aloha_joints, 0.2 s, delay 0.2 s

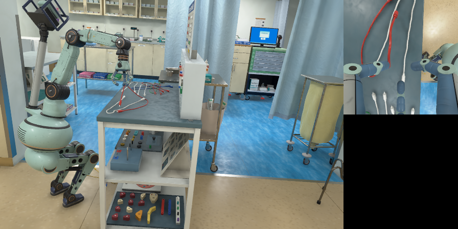R joints 70 6 86 0 76 -167, 184 -445 959, -16 -19 -97, -17 97 -17, 49, tips 0 -34 138, 28 16 135, -28 16 134. Torso joints 11. Base. Camera -811 -1680 1336, 73 60 -33, 66 -75 7
[1.219, 0.100, 1.504, 0.006, 1.328, -2.923, 0.35, 0.000, -0.034, 0.138, 0.028, 0.016, 0.135, -0.028, 0.016, 0.134, 0.011, 0.000, 0.000, 0.000]

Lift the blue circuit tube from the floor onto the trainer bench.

[1.042, 0.037, 1.419, 0.002, 1.452, -2.648, 0.19, 0.000, -0.026, 0.133, 0.017, 0.010, 0.133, -0.017, 0.010, 0.133, 0.011, 0.000, 0.000, 0.000]
